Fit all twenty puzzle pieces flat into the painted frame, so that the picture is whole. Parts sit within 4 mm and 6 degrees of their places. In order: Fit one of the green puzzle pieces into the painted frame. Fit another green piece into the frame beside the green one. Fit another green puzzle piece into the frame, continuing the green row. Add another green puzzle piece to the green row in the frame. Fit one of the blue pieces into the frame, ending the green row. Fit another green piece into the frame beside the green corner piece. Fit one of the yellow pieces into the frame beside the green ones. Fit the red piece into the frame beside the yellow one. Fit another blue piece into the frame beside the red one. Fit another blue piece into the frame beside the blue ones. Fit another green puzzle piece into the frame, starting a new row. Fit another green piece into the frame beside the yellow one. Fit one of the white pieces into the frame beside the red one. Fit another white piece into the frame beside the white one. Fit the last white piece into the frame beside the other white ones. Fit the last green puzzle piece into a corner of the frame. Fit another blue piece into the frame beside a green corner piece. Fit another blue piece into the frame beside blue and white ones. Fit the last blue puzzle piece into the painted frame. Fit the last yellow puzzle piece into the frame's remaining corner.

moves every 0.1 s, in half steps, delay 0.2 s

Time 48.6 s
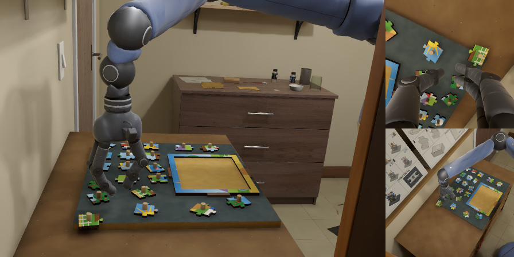C518 R462607471502600500410502457022t500477677i515521678m485522678e515486563

R465510457500532504500e507540432
R484510480500516502500e505524462
R494506492e502518484
R500504498e500514496
R504502500500500502500e500510496
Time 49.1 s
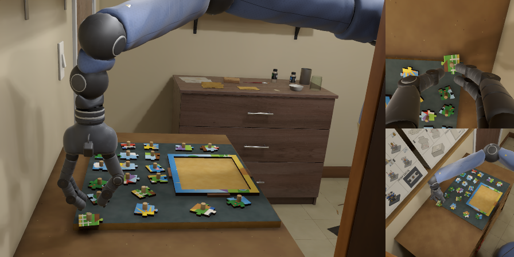C518 R452610459501600500401501488022t500477677i515521678m485522678e517494542

Re502504490
R502498498
hold
hold
hold
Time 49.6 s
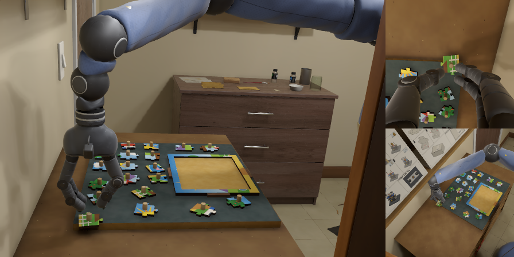C518 R452611458500600500401500488022t500477677i515521678m485522678e516495541

hold
hold
R504498500
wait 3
R500504500t500506499i500496500m500496500
R498510502
R498518500t500505500i500496500m500496500
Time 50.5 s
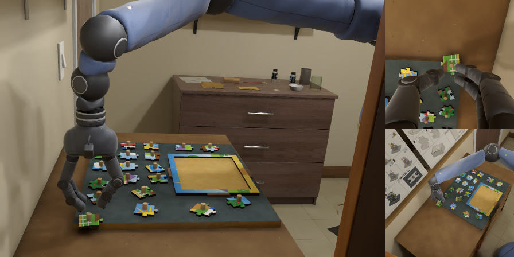C518 R452611459500600500401500488022t500477677i515521678m485522678e516495542

R500520500t500504500i500496500m500495500
R502518498t500504500i500496500
R502508498t500505500i500496500m500495500
R502502498t500504500i500496500m500495500
Rt500504500i500496500m500495500
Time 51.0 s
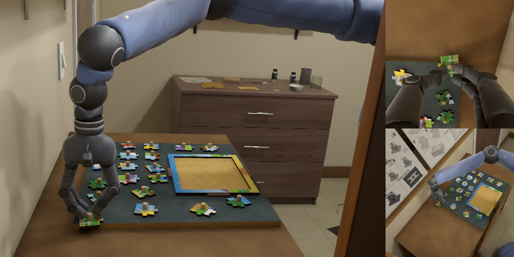C518 R451616459500600500401500488007t500485676i515515678m485515678e516498541

Rt500504500i500501500m500495500
Rt500499500i500501500m500495500
Rt500501500i500499500m500499500
hold
R504490500t500501500
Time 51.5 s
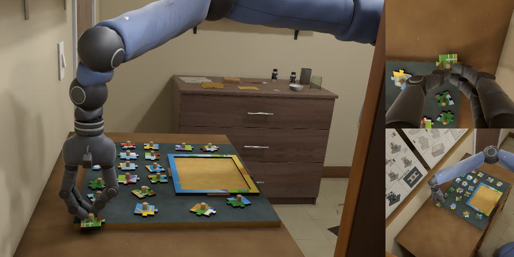C518 R451616459500600500401500488000t500489676i515513678m485508678e516499541

R504482500i500498500
R506470502500496500500
R512464510500490500500
R527462530500474500500t500501500
R545466551500454500500
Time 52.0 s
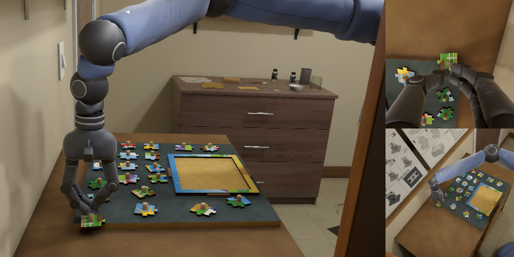C518 R451612459500600500401500486000t500490676i515510678m485509678e516497542

R563476575500434500500e496448594
R578488591500420500500m500499500e500446606
R586494598500412498500i500499500e506448610
R588498596502408498500e512452604
R588500596502408498500e516454598
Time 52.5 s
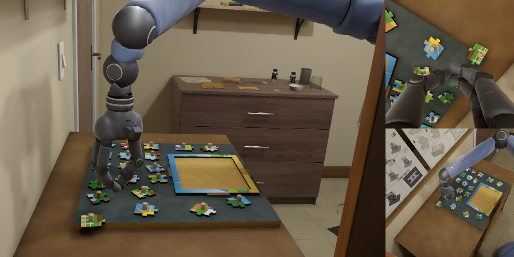C518 R466606477499600500422499437000t500491676i515510678m485509678e515483564

R590500596502408498500e520456594
R592498596502408498500e524458590
R592498596502408498500e528458587
R592498596502408498500e532460585
R592498596502408498500t500501500e534464583
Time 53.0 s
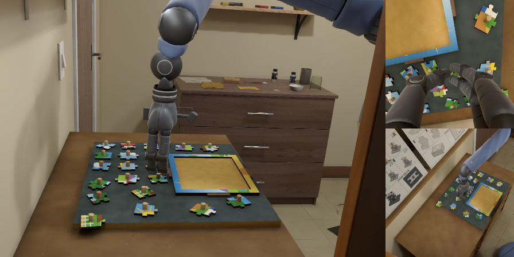C518 R487606501498600500487500401000t500491676i515509678m485508678e520469591

R594500596502408498500e538464583
R594498596502408498500e540468583
R596500596502408498500e542476585
R596500596502410498500i500499500m500499500e544480585
R592502594502414498500e546484583
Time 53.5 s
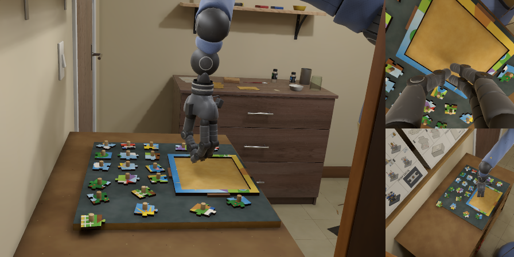C518 R513606529499600500572501430000t500492676i515509678m485508678e530459614

R586506584502422498500e541498579
R567512565502440498500e529526573
R543514541502460500500e515548564
R520514520502478500500e505550546
R508514506e499542528
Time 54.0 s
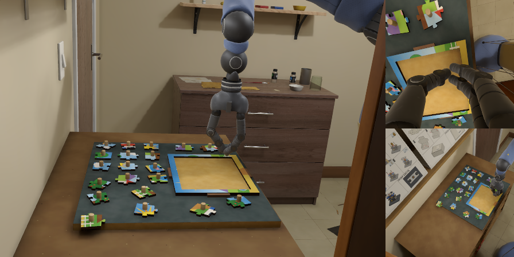C518 R534609551500600499600500490000t500492676i515509678m485508678e541457636

R504508500e496538516
R504502496e498530516
R502500498
hold
hold
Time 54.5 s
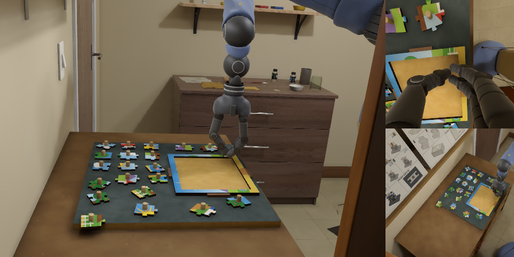C518 R536611553500600500600500497000t500492676i515509678m485508678e541467643

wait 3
R502490498e504510514
R502482498t500497500i500503500m500503500e506518518
R500474494t500490500i500509500m500509500e508516524
R494468488t500486500i500512500m500513500e506506512
R479466472i500510500m500511500
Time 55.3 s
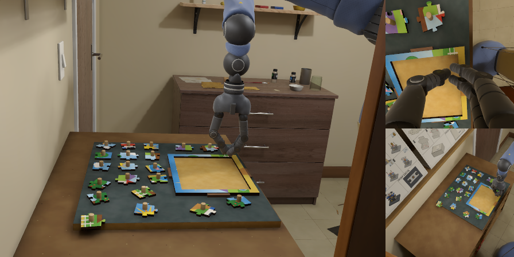C518 R536609553500600500600500497000t500490676i515510678m485509678e541469645

R467470455
R457478445
R457488447t500499500
R471494463
R486498480
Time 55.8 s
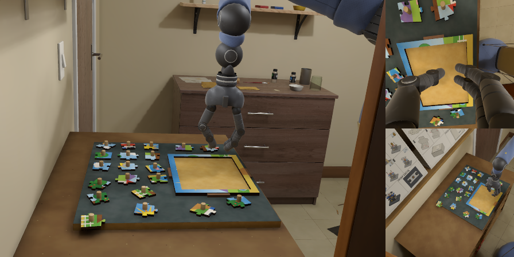C518 R528603543500600500600500497021t500478676i515521678m485521678e538467639

hold
hold
hold
hold
hold
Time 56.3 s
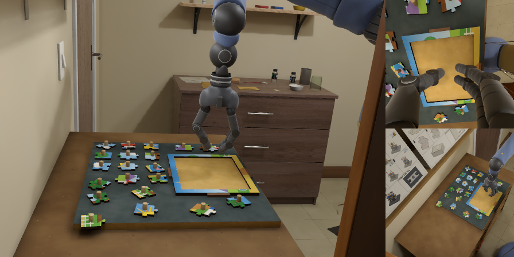C518 R524603540500600500600500497021t500477676i515521678m485521678e536467634

hold
R502498496
hold
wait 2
R498498492500496500500e498500496
R492498484500490500500e494498486
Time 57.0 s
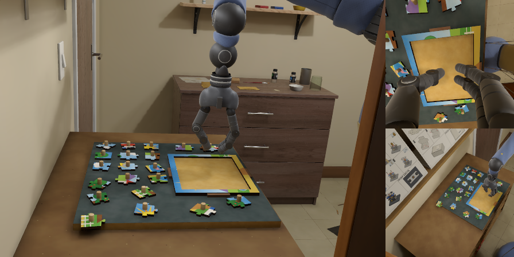C518 R524603539500600500600500497021t500477676i515521678m485521678e535467634

R475498464500478500500e483498466
R457500443500464500500e473500444
R440502419500452500500e465500421
R428504405500442500500e462500405
R424502399500436500500e464500399
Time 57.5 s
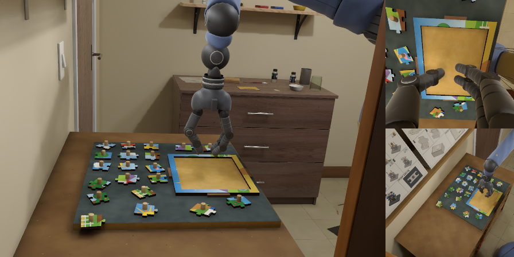C518 R517603531500600500599500517021t500477676i515521678m485521678e532465626

R424502399498434502500e468500397
R422502399498434502500
R422502401498436502500
R422504401498436502500
R422502401498436504500e488502384
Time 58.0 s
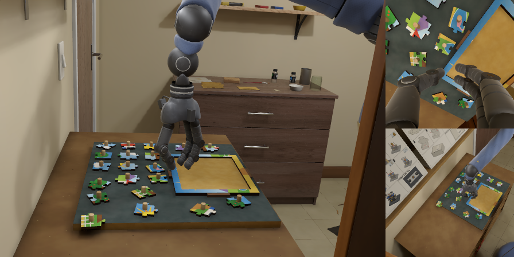C518 R496605504501600500572499569021t500477676i515521678m485521678e523464597

R420502401498436504500e492502378
R420502401498436502500
R420502401498434502500
R420502403498436504500e498538384
R422504407500438504500e500552390
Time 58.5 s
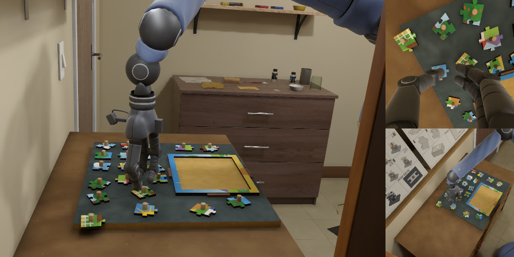C518 R475607478502600500521500598021t500477676i515521678m485521678e520465565

R428508417500444504500e498568400
R445508435498458504500e499562424
R465512459498472502500e497558450
R484510480500486502500e498542474
R496508494500494502500e498526488
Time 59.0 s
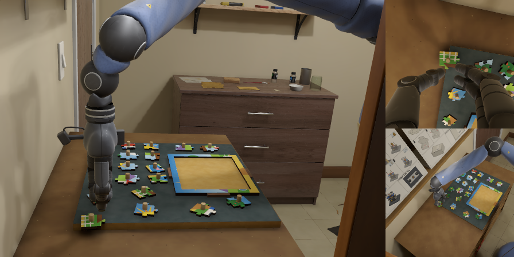C518 R457609458501600500475500597021t500477676i515521678m485521678e520477538

R502504500e500510496
Re500510494
hold
hold
hold
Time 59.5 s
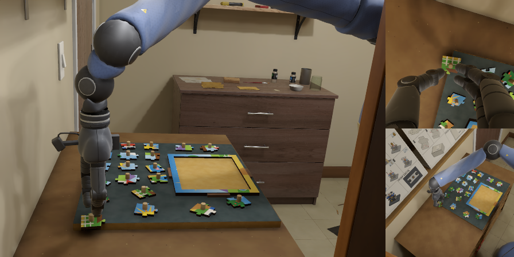C518 R455611455500600500468500595021t500477676i515521678m485521678e520481535

hold
hold
R504498500
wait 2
R502496500
hold
R502498500t500504500i500496500m500496500
R500504500t500505500m500495500
R498510500i500496500m500495500
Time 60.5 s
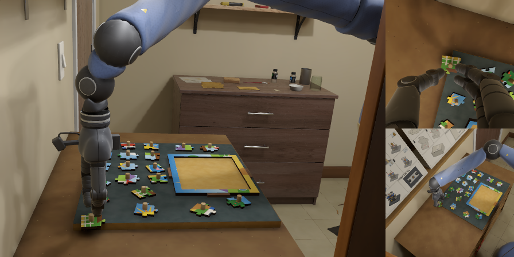C518 R455611456500600500468500595021t500477676i515521678m485521678e520481536

R498518500t500505500i500495500m500495500
R498520500t500505500m500495500
R500516500i500495500m500495500
R502508500t500505500i500495500m500495500
R502504500t500499500i500495500m500495500
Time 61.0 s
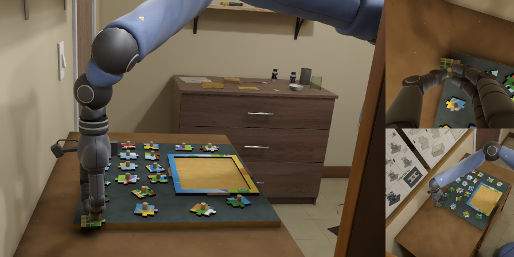C518 R454615456501600500468500595006t500485676i515515678m485514678e520484535

Rt500501500i500499500m500499500
hold
hold
hold
R504496498i500499499
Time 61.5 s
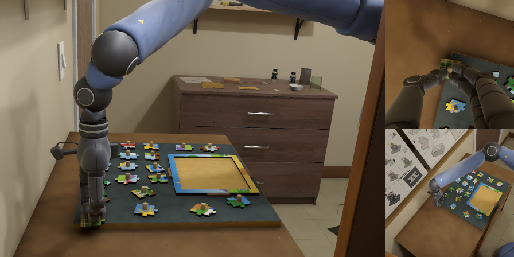C518 R454616456500600500468500595004t500485677i515513679m485510678e520485535

R504490498
R502482500500502500500
R504472504500504500500
R512464510500510500500
R529462527500528500500
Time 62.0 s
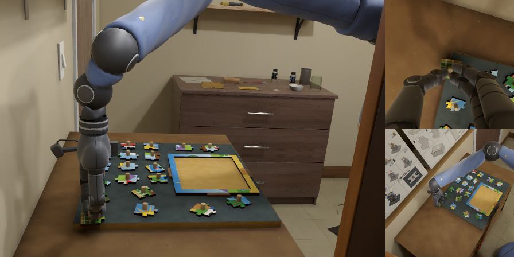C518 R454614456500600500469500595004t500486677i515514678m485510678e520484535

R547466549500550500500
R565478571500570500500
R576488583500582498500
R578496587500586498500
R578498585500586498500e494518614
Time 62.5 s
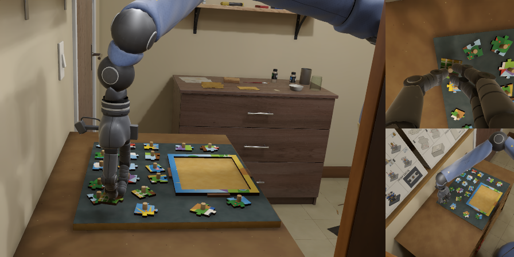C518 R465607468499600500511501599004t500486677i515514678m485510678e517478553

R578500587502588498500
R580498589502590496500
R580500591500590496500
R578500593500590498500e514526610
R578500593502590498500e518522604
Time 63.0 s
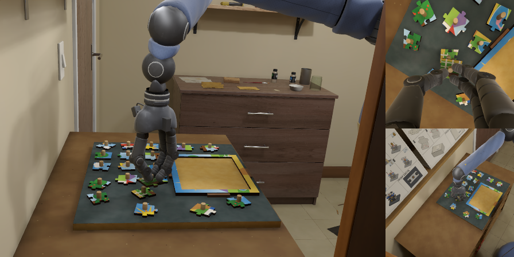C518 R485606492499600499579501561004t500486677i515514678m485510678e516482586

R578500595502590496500e524520606
R578500595500590496500e528526603
R578500597500592496500e534524605
R578500597502592498500e538520603
R582502598502592498500e544520601
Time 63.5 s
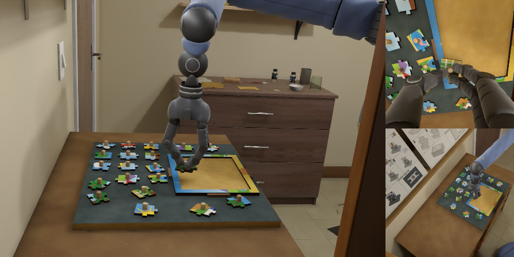C518 R505606517499600499599501483004t500486677i515514678m485510678e522488616

R582500602500592496500e554520607
R580500603500592496500e560488601
R580504601502590498500e562450583
R568508581502574498500e553458567
R549514555500554498500e541494555
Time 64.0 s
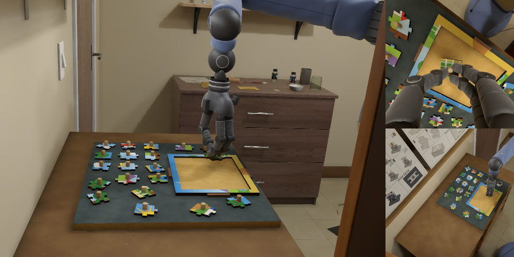C518 R525607545499600499553500415004t500486677i515514678m485510678e535490644

R527516532500532498500
R514516514
R504510502502502498500
R502504498
R502500498
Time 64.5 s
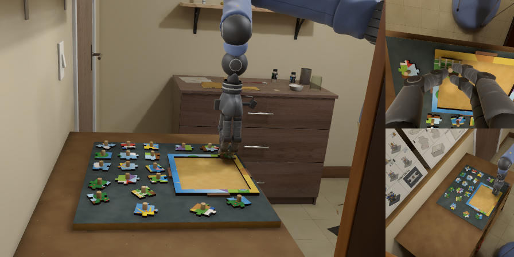C518 R534611556499600499520500402004t500486677i515514678m485510678e543486655

hold
hold
hold
hold
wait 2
R502496496
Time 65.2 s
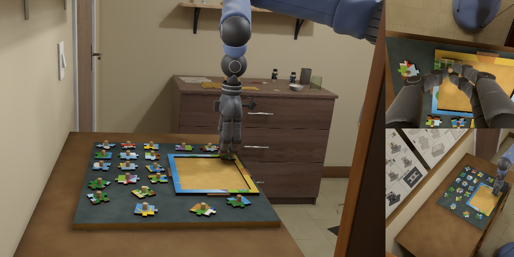C518 R534612556500600500520500402004t500486677i515514678m485510678e543487654

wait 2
R502498498
hold
R502500498
R502502498
R502502500500498500500
R502502500
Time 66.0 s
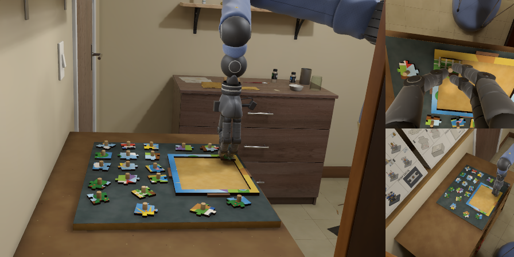C518 R534612555500600500521500402004t500486677i515514678m485510678e542487654

R502502498
R502504498
R502506498
R502508498
R502506498
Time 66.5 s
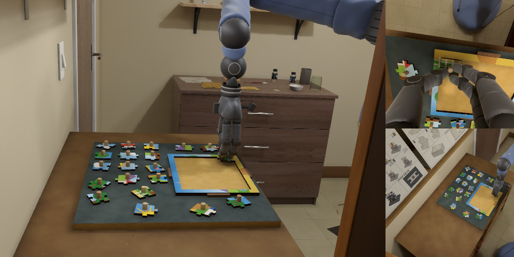C518 R534613556500600500521500402004t500486677i515514678m485510678e542488654

R502504498
hold
hold
R504498498
hold
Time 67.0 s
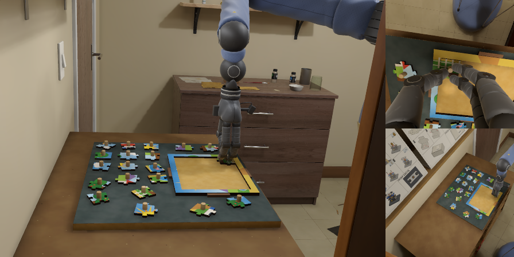C518 R534615556500600500521500402004t500486677i515514678m485510678e542489654

hold
Ri500499500
R502500498t500501500
Rt500499500i500501500m500501500
Rt500497500i500502500m500503500
R502496498t500496500i500504500m500504500
R502492498t500495500i500505500m500505500
R502488498t500492500i500507500m500509500
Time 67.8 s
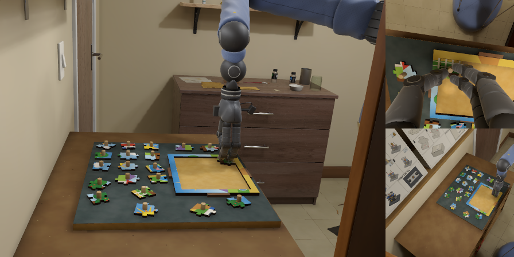C518 R534615556500600500521500402005t500485677i515515678m485511678e542489654

R502484498t500494500i500504500
R502478498
R498474494500502500500t500499500
R486474482500512500500
R469476465500524500500e483484472
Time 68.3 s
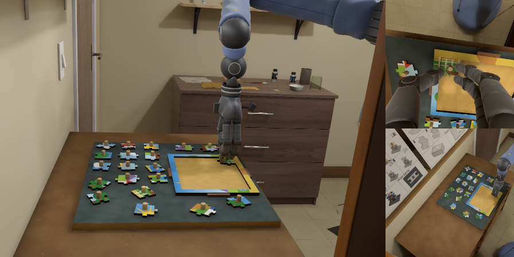C518 R534612556500600500521500402022t500477677i515521678m485521678e542488654

R445484441500542500500e465488447
R422490419500558500500e451500423
R410496406500568500500e444506411
R406498400500572500500e446502403
R406496398500574502500e452478395
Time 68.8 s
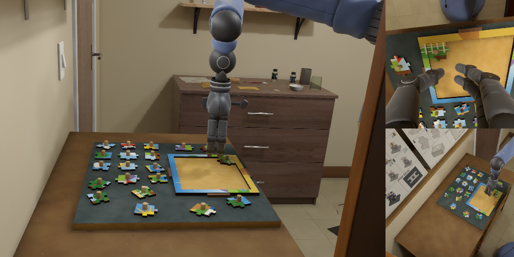C518 R523608544500600500492500400022t500477677i515521678m485521678e535484643

R406496396500576502500e456484393
R406494396500576502500e458508397
R406498398498574502500e462526403
R410500402498570504500
R418504412500564504500
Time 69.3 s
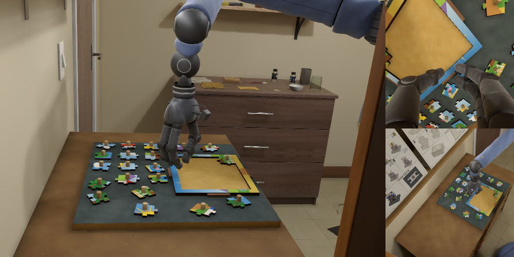C518 R497608517501600501431501428022t500477677i515521678m485521678e522482613

R439506431500550502500
R459506453500534502500
R482508478500518504500
R496506492
R502504498498500502500
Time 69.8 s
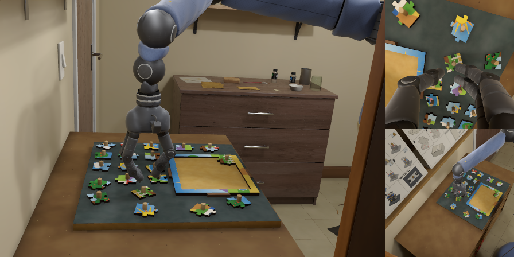C518 R478609497501600501404501471022t500477677i515521678m485522678e516489591

hold
hold
hold
R502498498
hold
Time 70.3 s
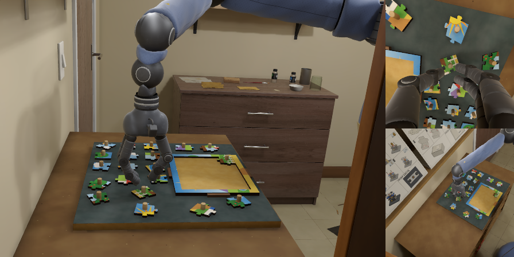C518 R477611496500600500403500474022t500477677i515521678m485522678e515491591

hold
hold
hold
R502498500
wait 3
R504504498t500506500i500494500m500494500
R504510498
R504518498t500506500i500494500m500494500e498510494
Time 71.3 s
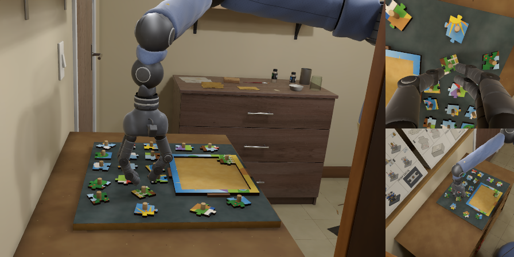C518 R477611496500600500403500474022t500477677i515521678m485521678e515491591

R504520498t500506500i500494500m500494500
R504516498t500506500i500494500m500494500
R502510498t500506500i500499500m500494500
Rt500501499m500494499
R502500498t500502499i500497499m500499500
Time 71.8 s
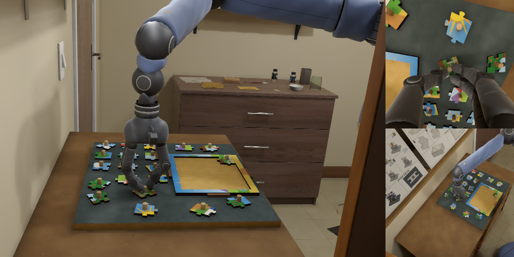C518 R477616496500600500403500474004t500486677i515513679m485512678e515493590

Rt500501499m500501500
Rm500502500
hold
hold
R502490498
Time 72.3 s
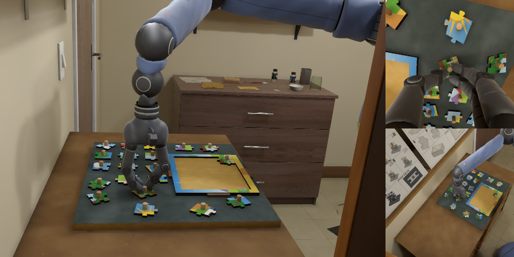C518 R477616496500600500403500474003t500486677i515514679m485510678e515494590

R504482500
R506470502500496500500
R510462506500490500500
R522462518500470500500
R541466531502448500500e513460536
